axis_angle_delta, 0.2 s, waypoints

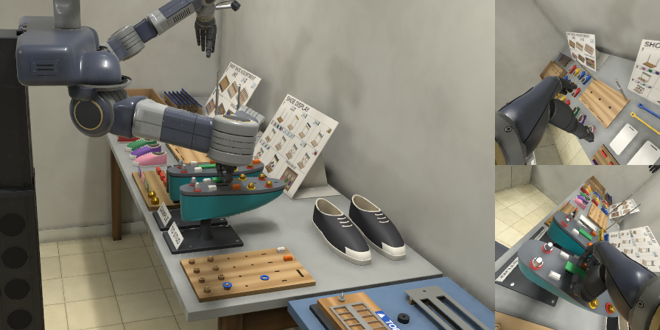R 427 -7 165, -1 4 -100, 1 100 4, 6, tips 18 32 107, 18 60 108, 7 45 62, -10 42 56, -22 42 51. L 539 559 429, -1 0 -100, -34 -94 0, 96, tips 15 12 123, 21 -106 124, 4 -106 125, -13 -107 122, -28 -104 102. Base. Camera -42 -1451 753, 33 88 -33, 94 -33 6

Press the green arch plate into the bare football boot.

right position: 0.1 0.0 -0.7; rotation: -0.26 -0.32 -0.91 0.3; gripper: 0.0; thumb: 0.0 0.3 -0.2; index: 0.1 -0.5 -0.3; middle: 0.0 -0.1 0.1; ring: 0.0 0.0 0.0; little: 0.1 -0.1 0.1
left position: 0.0 0.0 0.0; rotation: -0.48 -0.33 -0.81 0.1
base: 0.0 0.0 0.0
